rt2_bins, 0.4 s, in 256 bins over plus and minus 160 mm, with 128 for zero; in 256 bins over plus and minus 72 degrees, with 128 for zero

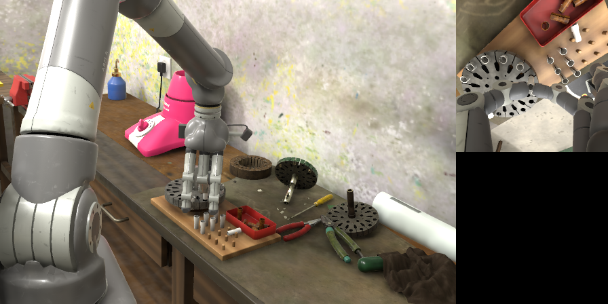R 452 378 88, 0 0 -100, -50 -86 0, 4, tips 0 -17 158, 30 97 176, 0 11 160, -30 97 176. Camera -4 -672 611, 41 84 -35, 91 -42 5

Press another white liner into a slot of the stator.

0 128 128 120 128 128 128 255 128 128 128 128 128 128 128 128 128 128 128 128
